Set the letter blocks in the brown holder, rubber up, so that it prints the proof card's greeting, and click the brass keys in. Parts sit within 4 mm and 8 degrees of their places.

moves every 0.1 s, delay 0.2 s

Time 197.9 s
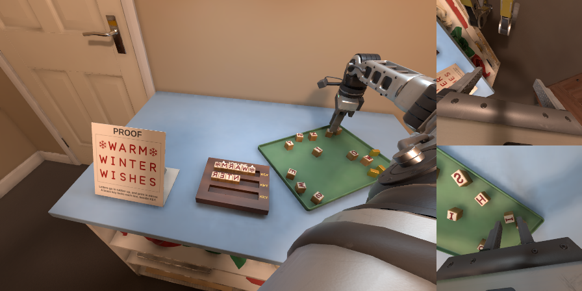C543 R602609390500600500537500593032e594546319 L427552248500600500421500438110e401483182 E463543

R500510500
R500507500
R501504500
hold
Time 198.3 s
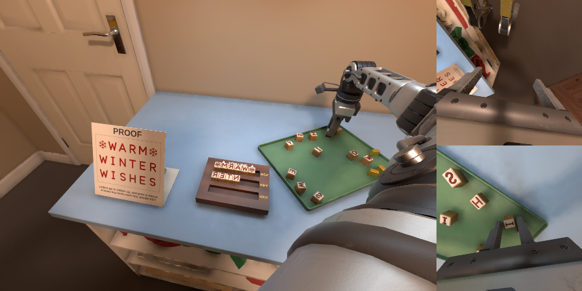C543 R602613390500600500537500593032e593548319 L427552248500600500421500438110e401483182 E463543

hold
R499500501500500500480
hold
R500500500
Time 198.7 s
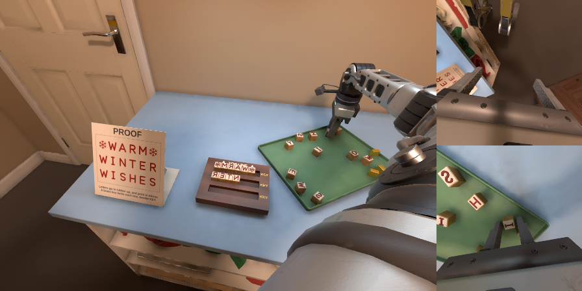C543 R602614390500600500537500593032e592548319 L427552248500600500421500438110e401483182 E463543

hold
hold
hold
R500496500
R500492500
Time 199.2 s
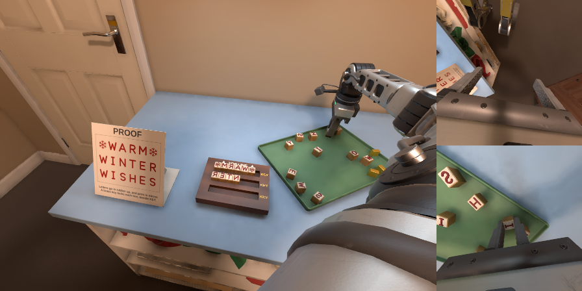C543 R602614390500600500537500593021e592548320 L427552248500600500421500438110e401483182 E463543

R500484500
R500478499
R497476497
R492479495500499500500
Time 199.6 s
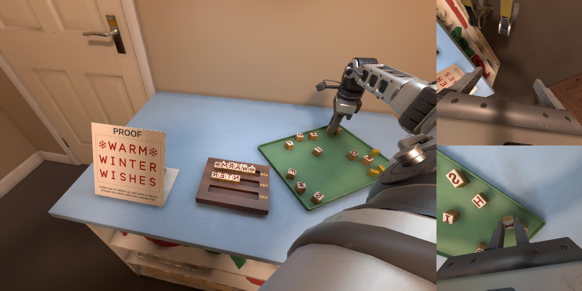C543 R602607390500600500537500593021e594544319 L427552248500600500421500438110e401483182 E463543

R481485489500498500500
R469492480500498500500e514451488
R458498472500498501500
R454500467499498501500
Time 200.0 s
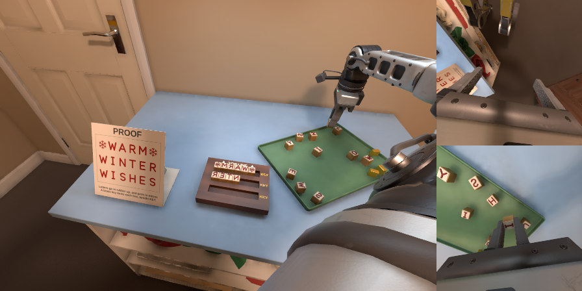C543 R594601385501600501535499594021e600530315 L427552248500600500421500438110e401483182 E463543

R451501465499497501500
R450500466500497501500
R450500467500497501500
R450500467500497501500
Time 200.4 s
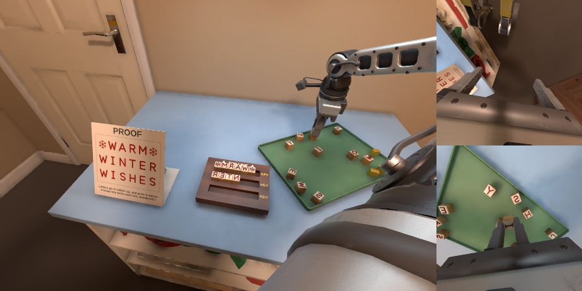C543 R574601370501600500531499595021e600515311 L427552248500600500421500438110e402483182 E463543

R451500467499496501500
R451500467499496501500
R450500467500497500500
R450501467500497500500
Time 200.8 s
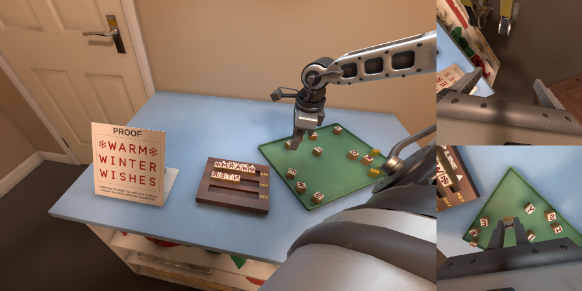C543 R552601356500600500526500597021e600514312 L427552248500600500421500438110e402483182 E463543

R452501468500497501500
R455501469500497501500e493580508
R458502472500497500500e482581509
R460502475
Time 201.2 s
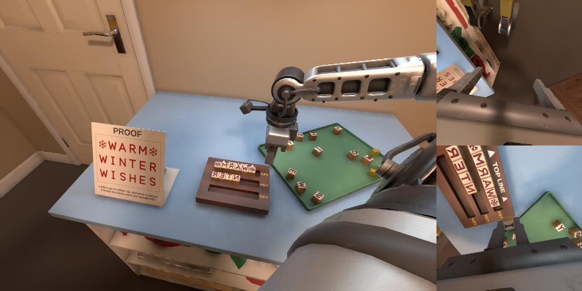C543 R532601341500600500522500598021e599537315 L427552248500600500421500438110e402483182 E463543

R471504482500498500500
R483505489
R493505495
R498503498
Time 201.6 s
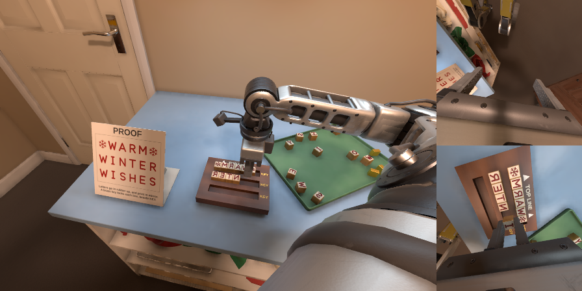C543 R519602333500600500519500598021e590557319 L427552248500600500421500438110e402483182 E463543

hold
hold
hold
R500503500
R501507500
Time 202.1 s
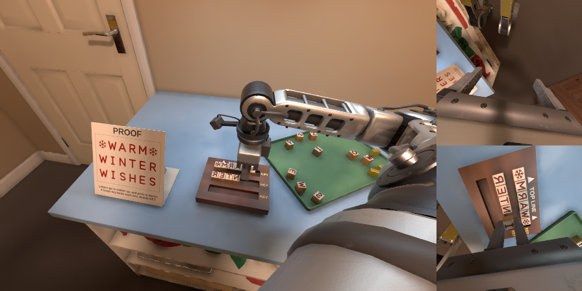C543 R519603333500600500519500598021e589557319 L427552248500600500421500438110e402483182 E463543

R501509500
R500509500
R500508500
R500507500
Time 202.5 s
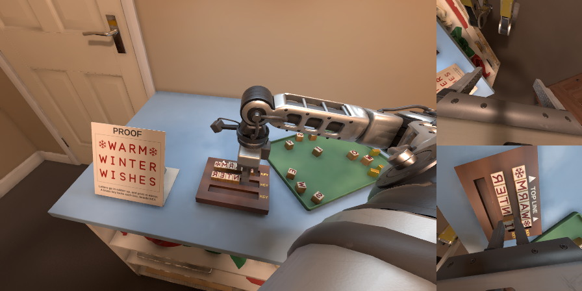C543 R519607333500600500519500598021e589558318 L427552248500600500421500438110e402483182 E463543

R500506500
R500505500
R499505500
R498506500
